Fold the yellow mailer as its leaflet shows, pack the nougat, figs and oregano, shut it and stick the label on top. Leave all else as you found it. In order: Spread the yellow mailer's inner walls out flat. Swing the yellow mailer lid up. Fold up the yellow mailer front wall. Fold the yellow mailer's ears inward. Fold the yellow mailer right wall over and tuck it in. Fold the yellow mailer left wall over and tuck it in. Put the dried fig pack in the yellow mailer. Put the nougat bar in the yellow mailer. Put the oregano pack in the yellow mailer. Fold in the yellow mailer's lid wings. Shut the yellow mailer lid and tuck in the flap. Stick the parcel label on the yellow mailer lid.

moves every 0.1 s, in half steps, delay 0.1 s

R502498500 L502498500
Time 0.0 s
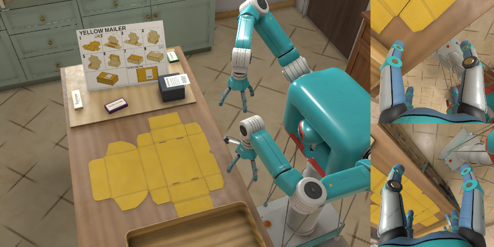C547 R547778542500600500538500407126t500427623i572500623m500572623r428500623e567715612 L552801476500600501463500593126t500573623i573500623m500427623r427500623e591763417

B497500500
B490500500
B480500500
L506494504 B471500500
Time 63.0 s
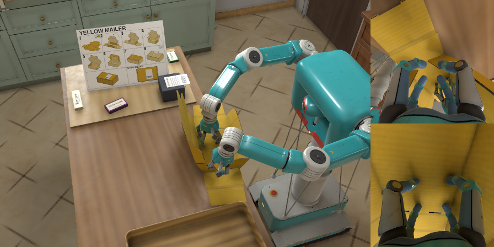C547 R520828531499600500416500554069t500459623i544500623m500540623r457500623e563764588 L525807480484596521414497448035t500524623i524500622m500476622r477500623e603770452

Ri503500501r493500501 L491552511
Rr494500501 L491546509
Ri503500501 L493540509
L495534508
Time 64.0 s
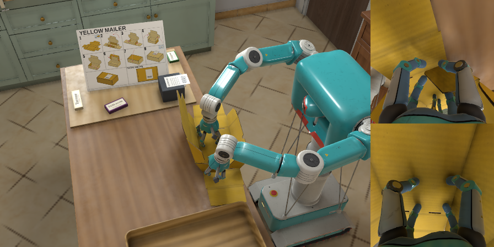C547 R520828530499600499416500554069t500459623i543500623m500541623r457500623e563764589 L523821484484596521416498447036t500525623i524500623m500476623r476500623e601777454

R504518502i500500501r497500502 Lt500494500i495500500m500505500r506500500
R504516502 Lt500495500i494500500m500506500r506500500
Rr497500502 Lt500495500i494500500m500506500r506500500
Ri499500501 Lt500495500i494500500m500506500r506500500
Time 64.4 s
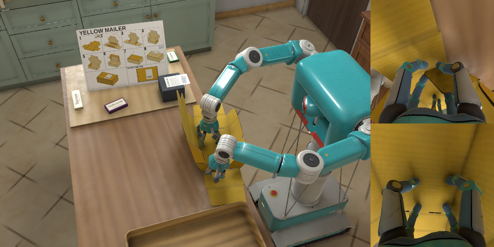C547 R520828531499600500416500554069t500459623i544500623m500541623r457500623e563763589 L523821484484596521416498447023t500517623i519500624m500481624r482500624e601777454

R502514500 Lt500495500i494500500m500506500r506500500
Ri498500501r497500501 Lt500495500i494500500m500506500r506500500
Lt500495500i494500500m500506500r506500500
R504512502i498500501r498500501 Lt500495499i494500499m500507499r507500499
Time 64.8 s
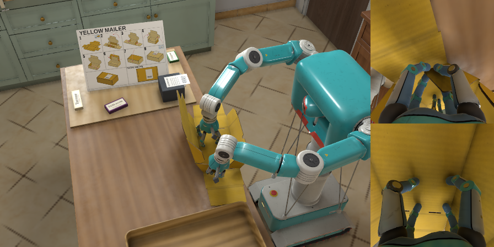C547 R520828530500600500416500554069t500459623i543500624m500541623r457500624e563764588 L523821484484596521416498447010t500511623i512500624m500488624r489500624e601777454

Lt500494500i495500499m500507499r502500499
R504510502r499500500 Lt500498499i496500498m500505498r505500498
Lt500486491i478500486m500520486r522500485
R502508500i497500500 Lt500476481i465500471m500533471r536500470
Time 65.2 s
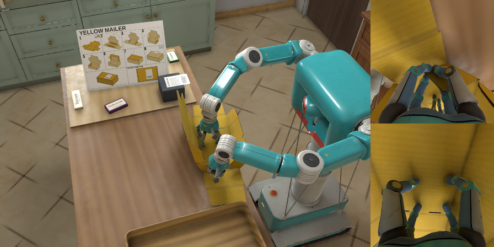C547 R520828531499600499416500554069t500459623i543500624m500541623r457500624e563763589 L523821484484596521416498447004t500509624i510500624m500491624r490500624e601777454

L502498502500496500500t500471475i461500460m500538460r540500459
R504508502502494498500 L510498505496488500500t500473476i462500462m500537462r539500460
R504508504502490498500r501500500 L518498507494482500500t500473477
R504508504502488500500i497500499 L520498507494478500500
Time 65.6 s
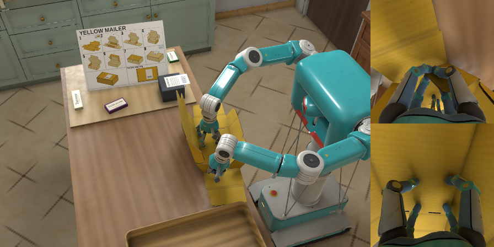C547 R520828530500600499415500552069t500459623i543500624m500541623r456500624e563763589 L524822485483597519419497442000t500507622i508500623m500493623r492500623e603777452

R504508502502488500500e504498500 L520498507494478500500
R502506502502490498500r501500500 L521498509492478501500
R502506504500488500500i497500500r501500500 L521498509492478503500
R502506504500488500500 L519498509494478502500e505486492
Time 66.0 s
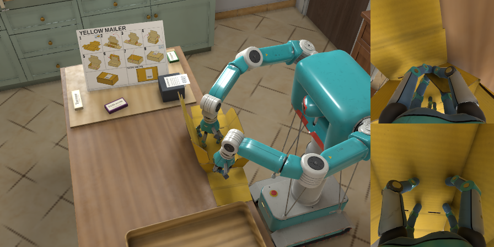C547 R520828530500600500411500545069t500459623i541500622m500541623r457500623e563762589 L528822486480597511430493429000t500507622i508500623m500493623r492500623e605775448

R500504504498490498500r501500501 L517500511494478502500e504484496
R500502504490494497500i499500501 L511502513490474503500
R500500504484498495500i500500501m500501501 L505504518488472505500
R500498504480500495500i502500500 L503506518488472507500
